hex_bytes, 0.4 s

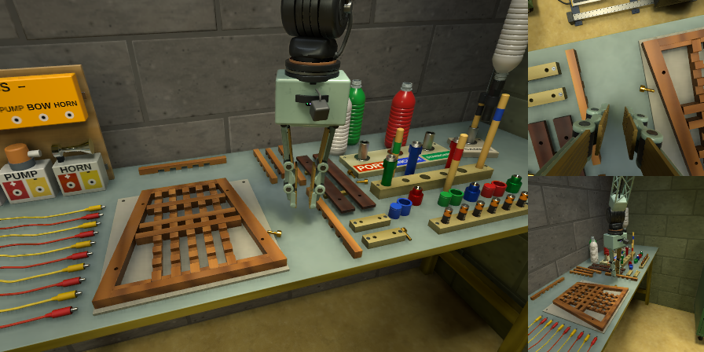R 74 354 537, -1 100 0, -100 -1 7, 26. Base. Camera 429, -1 50 87, 100 2 0

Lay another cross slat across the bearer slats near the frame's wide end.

7AC5878868078184A3DA6800800800
